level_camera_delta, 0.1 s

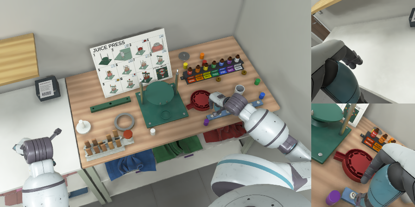R 296 1321 792, 0 100 0, -30 0 95, 13, tips 21 34 154, 23 82 155, 8 54 93. L -511 1115 448, 0 100 0, 91 0 -41, 119, tips 21 13 152, 30 -130 154, 6 -130 154. Base. Camera 1406, -1 84 54, 100 1 0

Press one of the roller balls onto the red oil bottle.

R501517502500500500499t500500500i500500500m500500501 L500500500t500500500i500500500m500500500 B500500500
